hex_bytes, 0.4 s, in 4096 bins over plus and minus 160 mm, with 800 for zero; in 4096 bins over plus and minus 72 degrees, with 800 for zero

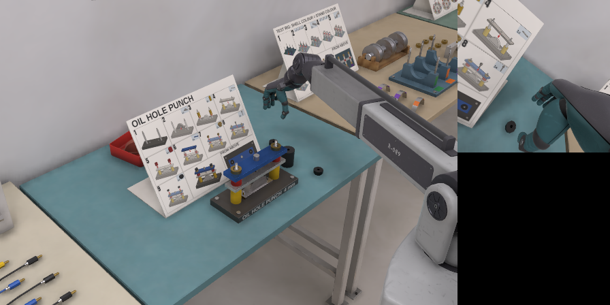R 156 894 1549, -1 100 -2, -61 1 79, 67, tips 15 7 122, 21 88 122, 4 88 123, -13 88 120, -28 89 104. Base. Camera 1858, 0 57 82, 100 0 0

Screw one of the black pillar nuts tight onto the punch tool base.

7BA829B6A7F77FA854473800800800800800800800800800800800800800800800800800800
